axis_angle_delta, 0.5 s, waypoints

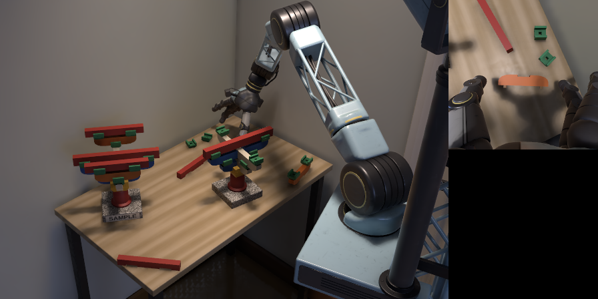R 687 -483 72, 32 32 -89, 72 -69 1, 150, tips 0 -88 176, 30 125 156, 0 85 178, -30 125 157. Camera -102 1186 1226, 36 -74 -56, -89 -45 1

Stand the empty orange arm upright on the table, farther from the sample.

position: 0.1 -0.4 -5.0; rotation: -0.38 -0.90 0.22 0.5; gripper: 15.0; thumb: 0.0 0.0 0.0; index: 0.0 -0.1 0.0; middle: 0.0 0.0 0.0; ring: 0.0 0.0 0.0
